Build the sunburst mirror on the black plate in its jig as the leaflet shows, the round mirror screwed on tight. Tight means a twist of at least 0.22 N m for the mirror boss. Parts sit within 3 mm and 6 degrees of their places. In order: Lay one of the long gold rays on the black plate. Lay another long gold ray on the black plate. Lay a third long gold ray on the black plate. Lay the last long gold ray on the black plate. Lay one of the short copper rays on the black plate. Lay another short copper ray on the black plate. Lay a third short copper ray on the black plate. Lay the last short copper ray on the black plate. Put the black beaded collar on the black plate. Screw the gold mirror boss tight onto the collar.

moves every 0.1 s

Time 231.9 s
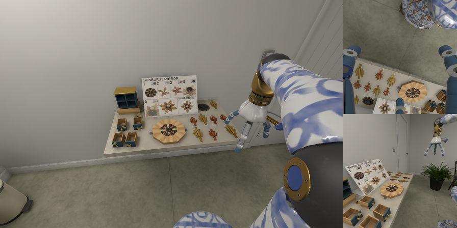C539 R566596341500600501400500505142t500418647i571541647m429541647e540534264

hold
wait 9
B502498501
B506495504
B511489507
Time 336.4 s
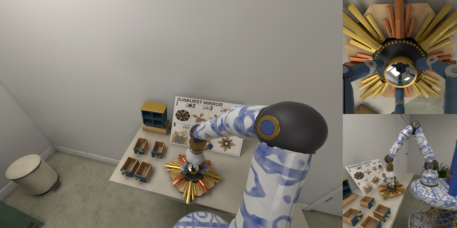C539 R526663346500600500499500400060t500462641i533519640m467519640e549543294

R500500500500524500500i496498494m504498494
R500500500500540500500i500500501m504498495
R500500500500553499500t500501503i496498500m503498500
R500500500499560499500t500503503i491496499m506496500
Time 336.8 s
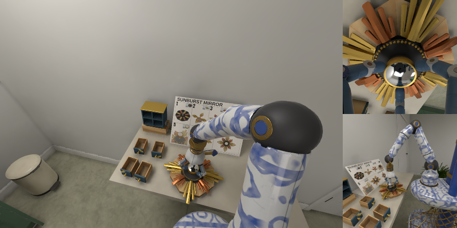C539 R526663346500600500447500415055t500464637i532518638m471517634e545542294

R500500500499561499500t500507501i487493495m508495499
R501500500500562499500m508495498
R501500499500562499500
R500500499500561500500t500507498i490494496
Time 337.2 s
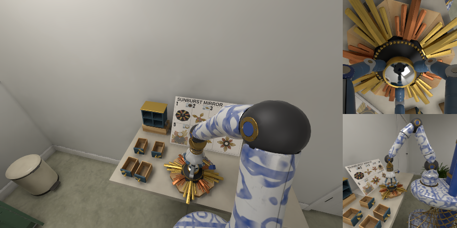C539 R526663346500600500401500488052t500465640i530517637m471516636e540542293

R500501500500561500500
R500501499499561499500
R500500499499561499500
R500500499500561500500
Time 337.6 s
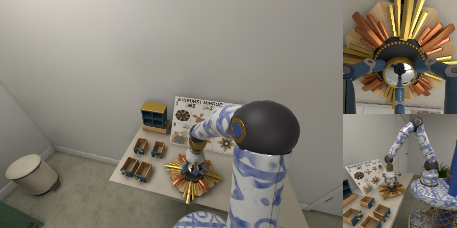C539 R526663346500600500428501570052t500465640i529517637m471516636e536541292

R500500499500562500500
R500501499500561500500
R500501500500561499500t500508498i492493497
R500500500500561499500
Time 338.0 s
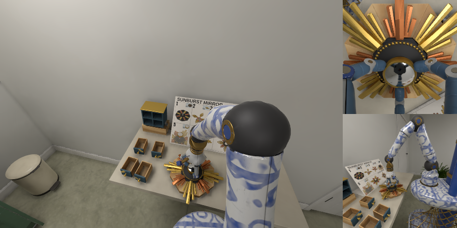C539 R526663346500600500509500600052t500465640i529517637m471516636e532541292

R500500500500562499500
R499501500500561500500
R499501500500561500500
R499501500501561499500
